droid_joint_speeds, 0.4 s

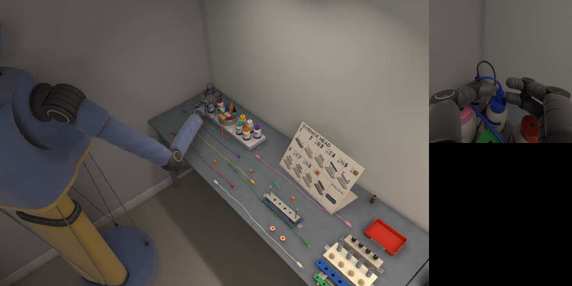R joints 14 34 -11 76 1 -7 122, 993 -571 158, 98 -6 -17, -4 -100 7, 18, tips 0 -21 159, 15 19 160, -15 19 160. Torso joints 925. Base. Camera -709 -1126 1402, 67 24 -70, 23 -97 -10

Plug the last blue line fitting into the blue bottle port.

[-0.12, 0.36, -0.05, 0.51, -0.26, -0.58, -0.08, 0.87, 0.000, 0.000, 0.000, 0.000, 0.000, 0.000, 0.000, 0.000, 0.000, -0.001, 0.000, 0.000, 0.000]
